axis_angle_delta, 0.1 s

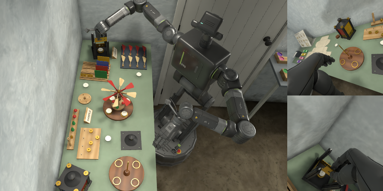R 244 -688 204, -2 -3 -100, -42 -91 3, 0, tips 15 40 125, 21 53 126, 4 54 125, -13 53 122, -28 50 109. L 484 203 286, 0 0 -100, -100 0 0, 96, tips 15 12 123, 21 -106 124, 4 -106 125, -13 -107 122, -28 -104 102. Base. Camera 1057 492 1521, -45 -37 -81, -73 67 10

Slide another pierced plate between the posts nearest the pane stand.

right position: 0.0 0.0 -0.7; rotation: -0.52 0.60 0.61 0.1; thumb: 0.2 1.6 -0.6; index: -0.1 -1.2 -0.5; middle: 0.0 -0.1 -0.1; ring: 0.0 -0.2 -0.1; little: 0.0 0.0 0.0
left position: 0.0 0.0 0.0; rotation: 0.67 -0.74 -0.06 0.1
base: 0.0 0.0 0.0
